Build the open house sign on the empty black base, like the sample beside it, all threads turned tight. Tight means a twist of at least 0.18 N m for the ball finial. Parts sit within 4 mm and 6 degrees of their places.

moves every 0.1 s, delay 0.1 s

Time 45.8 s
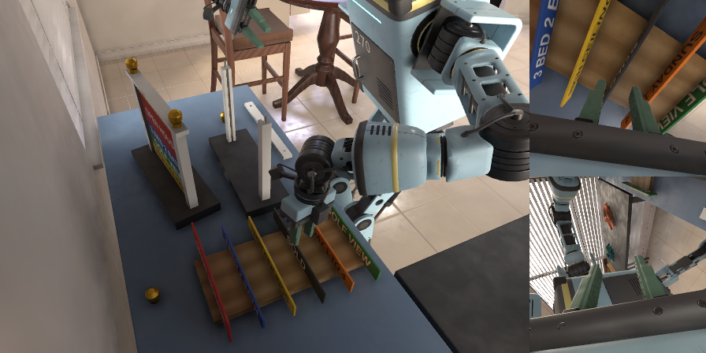C544 R502606489560540430467591524044e501599596 L520667371493600493579510561033e596592360

B492527474
B493523477
B494519481
B495516484
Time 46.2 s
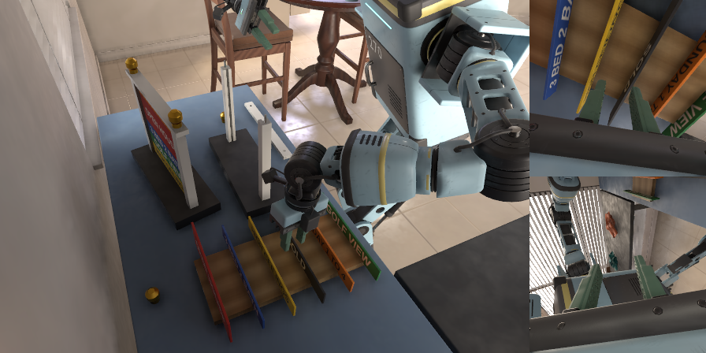C544 R507606486554540426469591526044e515599593 L515667368493600493584510554033e590592350

B496512488
B497508492
hold
hold
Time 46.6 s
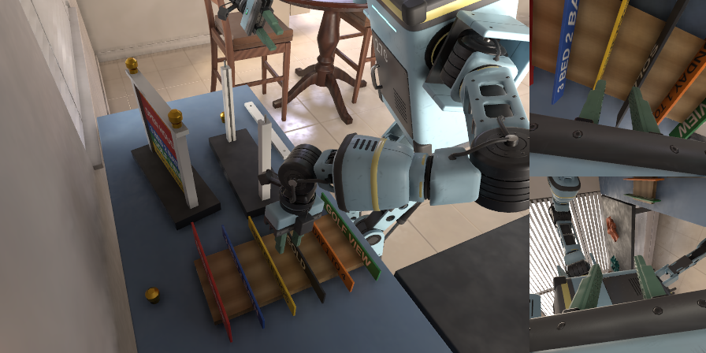C544 R510606485551540424470591528044e522599592 L513667366492600494586510551033e587592345

hold
hold
hold
L495500503500502498500
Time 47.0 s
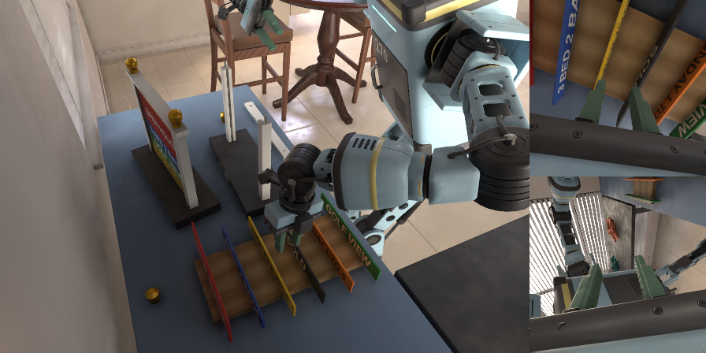C544 R509606486551540424470591528044e522599592 L513667367492600494586510551033e587592345

L487499507499504496500
L478499512498507493500
L473500514498509492500
L478507512499507493500
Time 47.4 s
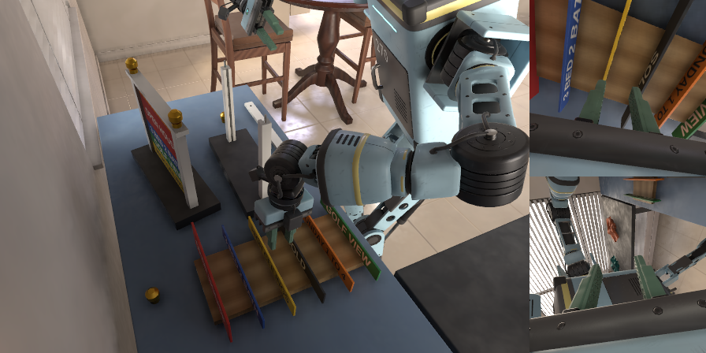C544 R510606485551540424470591528044e522599592 L507667369498600492589505545033e578591348

L487512508499504496500
L495509503499502499500
hold
L500500500500500500500
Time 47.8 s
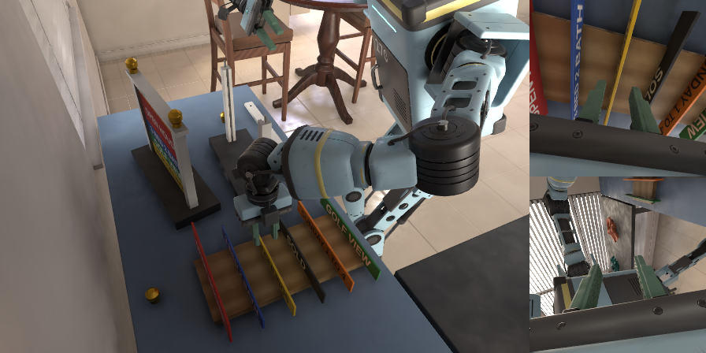C544 R509606485551540424470591528044e522599592 L501670373505599490592499538033e568592353

hold
L500501500
L500505500
L500511500
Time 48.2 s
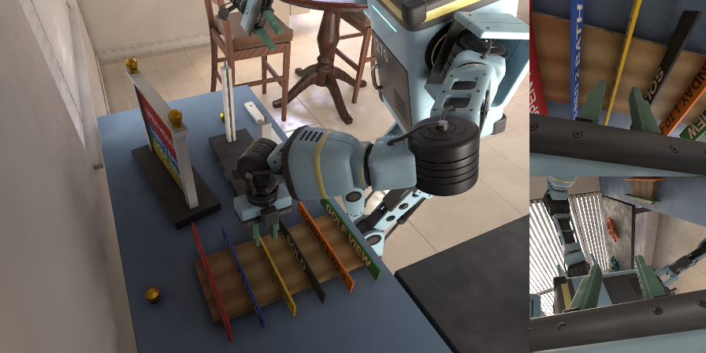C544 R510606485551540424470591528044e522599592 L501671373505599490592499538033e567592353

L500520500
L501525500e495507503
L500522500
L500515500
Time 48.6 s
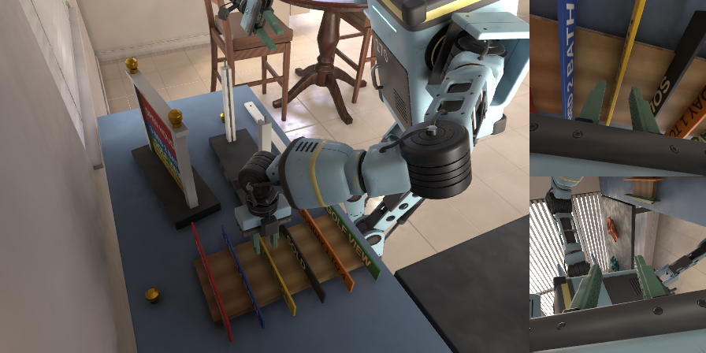C544 R510606485551540424470591528044e522599592 L501680373505599490592499538033e566595354

L500507500
L500502500
hold
L501500500500500500467
hold
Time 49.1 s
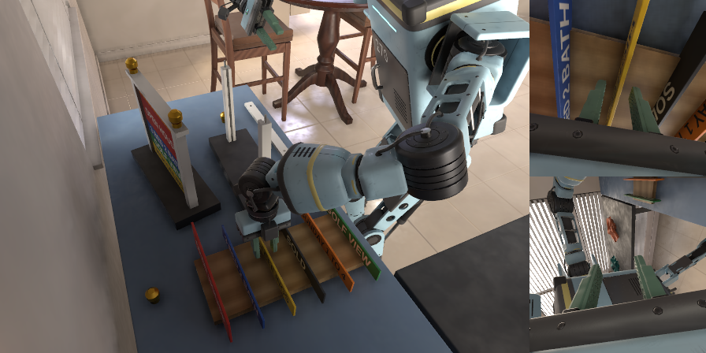C544 R510606485551540424470591528044e522599592 L501683373505599490592499538033e565596355

L500500500
hold
hold
hold
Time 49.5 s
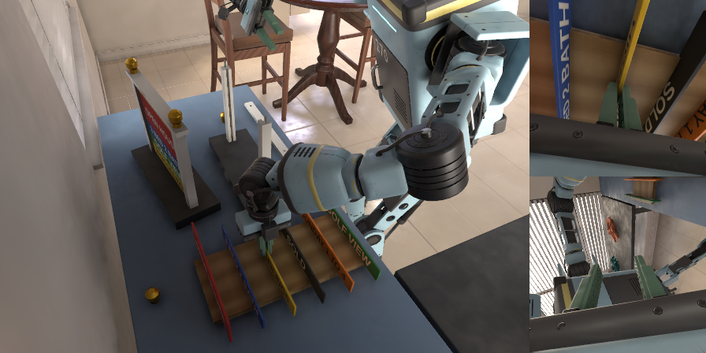C544 R510606485551540424470591528044e522599592 L501683373505599490592499538004e565596355

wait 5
L500500501
hold
hold
L500500500
L500498500
L499491501
L499482503
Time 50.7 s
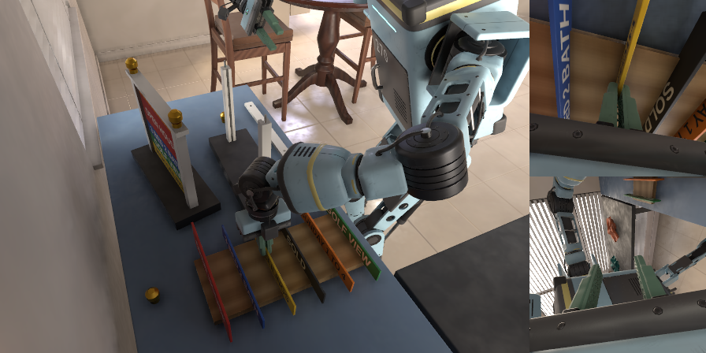C544 R510606485551540424470591528044e522599592 L501682373505599490592499538004e565596355

L498471507500501500500
L497462511
L496458516e497482502
L496457522e495480504
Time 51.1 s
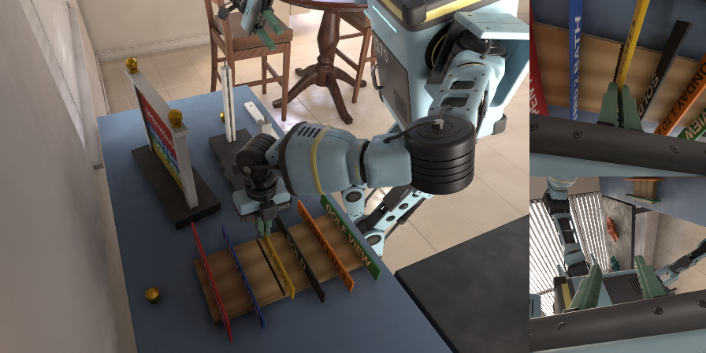C544 R510606485551540424470591528044e522599592 L500668377504599490593500537004e566592354

L496456525e494482505
L496456525e494481506
L496457525
L495456525
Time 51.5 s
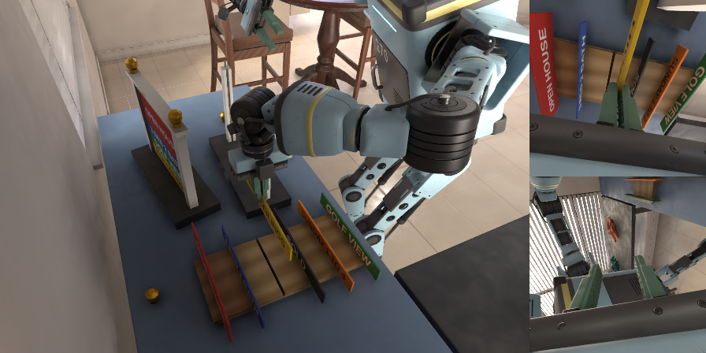C544 R510606485551540424470591528044e522599592 L499648388504599490593500537004e564584356

L496456525501500499500
L496457525
L495458526e489479514
L495461529e487478517
